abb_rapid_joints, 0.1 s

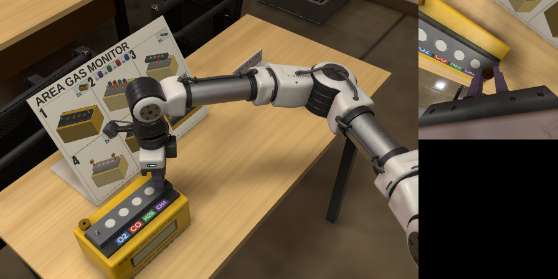R joints 35 92 -81 92 92 -98 -163, 776 103 143, 1 1 -100, 65 -76 0, 23. Torso joints 614. Base. Camera 276 502 925, 45 -51 -73, -77 -63 -4
MoveAbsJ [35.2,91.7,-81.2,92.3,91.9,-98.3,-163.4], vmax, fine, tool0;
g_MoveTo 23.2;
Set_torso [614.0];
Set_base [0.0,0.0,0.0];

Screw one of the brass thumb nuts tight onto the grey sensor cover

MoveAbsJ [35.2,91.5,-81.3,92.3,91.9,-98.1,-163.4], vmax, fine, tool0;
g_MoveTo 12.3;
Set_base [0.0,0.1,0.0];
